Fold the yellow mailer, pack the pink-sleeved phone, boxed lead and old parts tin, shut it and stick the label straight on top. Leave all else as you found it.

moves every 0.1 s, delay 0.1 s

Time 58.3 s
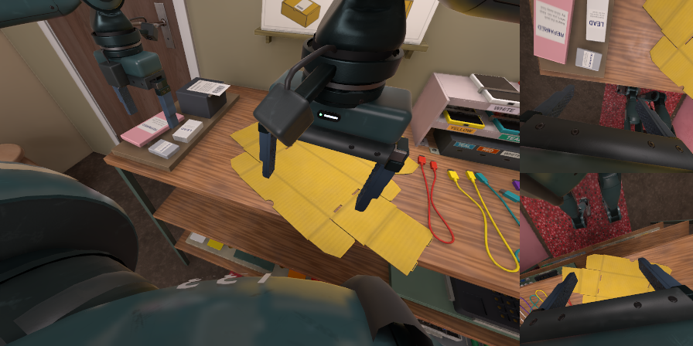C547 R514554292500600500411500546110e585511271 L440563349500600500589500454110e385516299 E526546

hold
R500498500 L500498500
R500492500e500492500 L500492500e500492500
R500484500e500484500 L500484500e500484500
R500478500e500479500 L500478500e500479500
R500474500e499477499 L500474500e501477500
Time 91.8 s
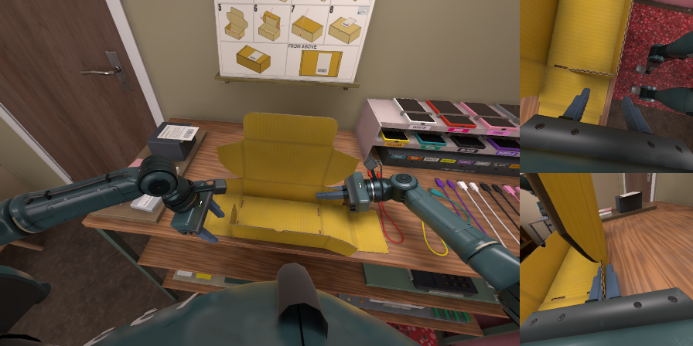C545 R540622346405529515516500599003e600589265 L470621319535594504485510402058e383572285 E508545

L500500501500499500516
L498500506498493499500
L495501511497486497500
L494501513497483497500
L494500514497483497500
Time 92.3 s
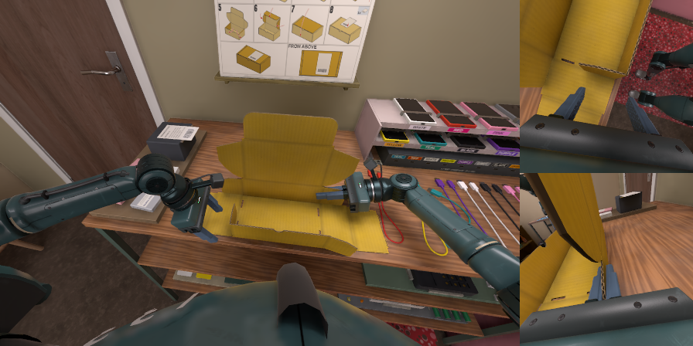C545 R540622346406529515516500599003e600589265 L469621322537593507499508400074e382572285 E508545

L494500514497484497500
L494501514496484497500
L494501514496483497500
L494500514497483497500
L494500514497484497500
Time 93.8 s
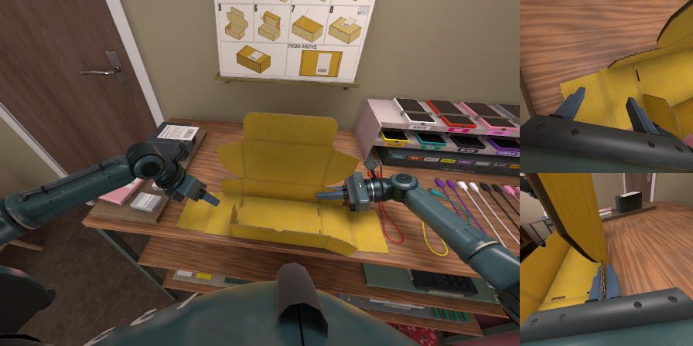C545 R540622346406529515516500599003e600589265 L459622345537589526580483443074e381574282 E508545

L493500514497484497500
L494501513496483497500
L493501513496483497500
L494501514497484497500
L496501516497485497500
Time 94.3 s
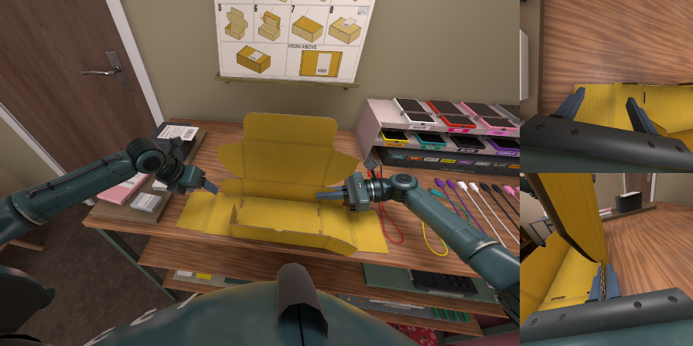C545 R540622346406529515516500599003e600589265 L455622352533589531593475472074e383574283 E508545

L499503525498489498500
L501504533499495499513
L504502523
L506499507500500500526
L507498500
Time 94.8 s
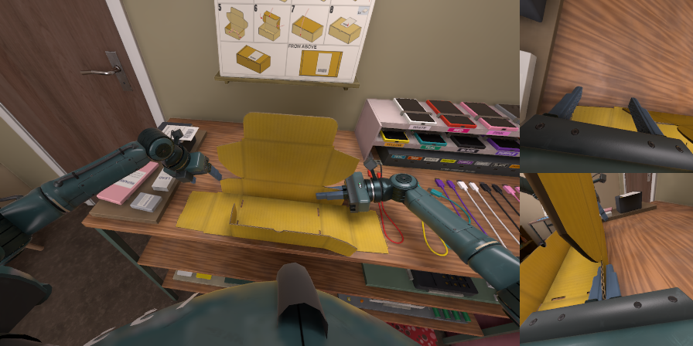C545 R540622346405529515516500599003e600589265 L455623364531589533595472485088e389578289 E508545

L507498497
L503499486500500501500
L498500474501500502500
L501500470501500503500
L508499473500500503500
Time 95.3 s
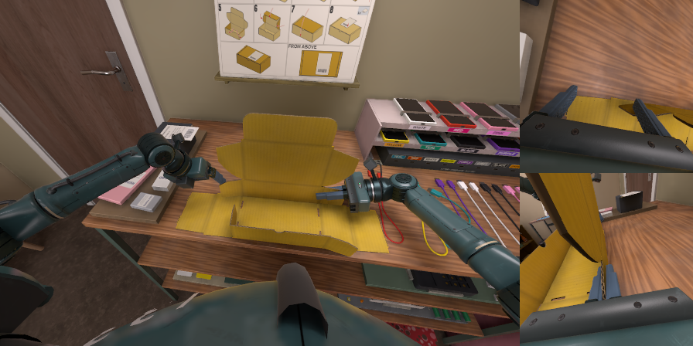C545 R540622345405529514515500599003e600589265 L457622356529589534596474485100e388578287 E508545

L517499477499501504500
L522500482498501505500
L524499489498500505500
L524499494498500504500
L522500497e516505514
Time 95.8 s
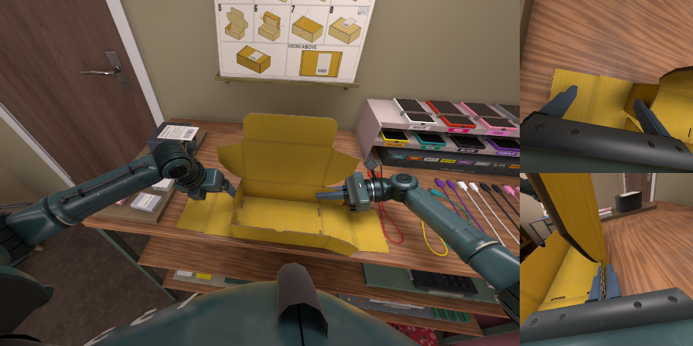C545 R540622346406529515516500599003e600589265 L467622346522592532597482486100e391580289 E508545

L520501500
L519500503502500500500
L519500506503500499500
L516500508503500499500
L513500509504500499500
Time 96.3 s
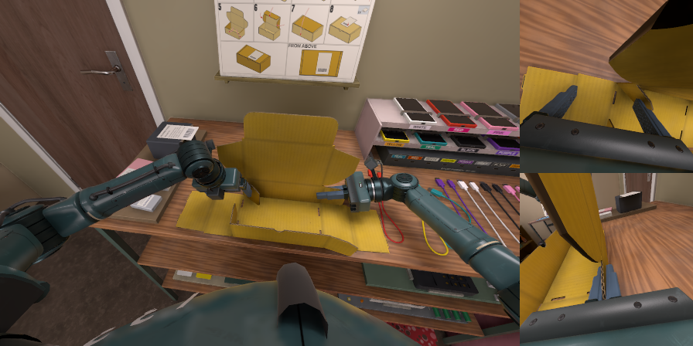C545 R540622346406529515516500599003e600589265 L477621347521592534597483485100e399583295 E508545

L510500509
L506500508502499500500
L503500505
hold
hold
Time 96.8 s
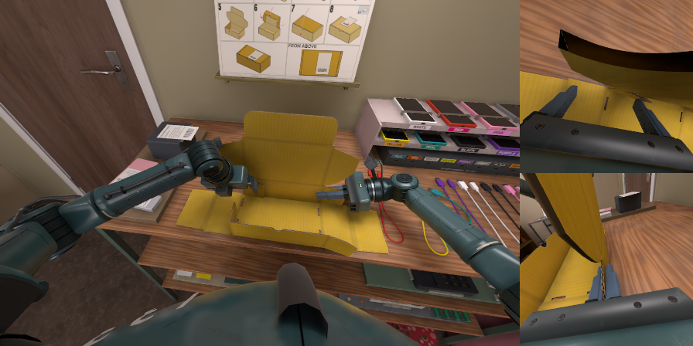C545 R540622346406529515516500599003e601589265 L481621351521590538597483486100e404584297 E508545

L494500493498501500500
L487500487495502500500
L479500488495502501500
L475500493497501500486
L476501498
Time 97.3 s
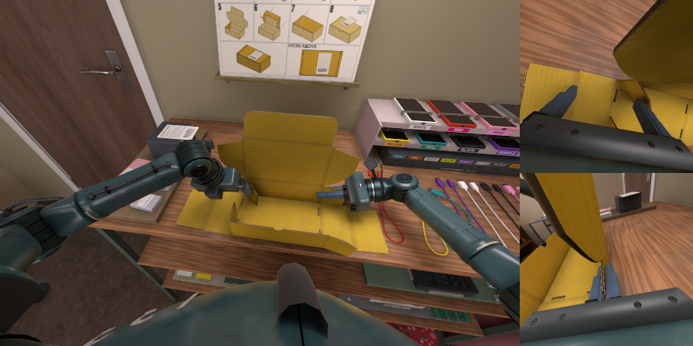C545 R540622346406529515516500599003e601589265 L474621346522592532597483484099e399583294 E508545

L479500502499500498477
L479499505498500496500
L477499506497500493480
L476498506497501492500
L476498506497501492480
